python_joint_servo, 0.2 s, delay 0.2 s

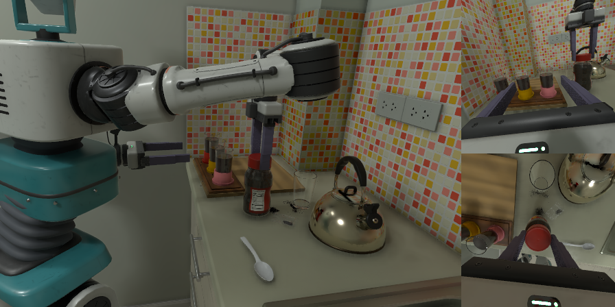R joints 128 70 -122 112 -77 89 85, 398 -357 160, 0 0 -100, -72 -69 0, 64. L joints 23 31 -77 125 131 40 76, 405 -86 130, 74 -68 0, -68 -74 0, 118. Torso joints 389. Base. Camera -332 -654 437, 84 45 -32, 48 -87 5
right.servo_j([2.235, 1.228, -2.133, 1.963, -1.352, 1.560, 1.477])
right.gripper.move(0.064)
left.servo_j([0.406, 0.537, -1.340, 2.188, 2.281, 0.706, 1.330])
left.gripper.move(0.118)
torso.move(0.389)
base.move(0.000, 0.000, 0.000)

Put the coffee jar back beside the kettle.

right.servo_j([2.222, 1.231, -2.137, 1.967, -1.363, 1.547, 1.477])
right.gripper.move(0.092)
left.servo_j([0.406, 0.537, -1.340, 2.187, 2.280, 0.705, 1.330])
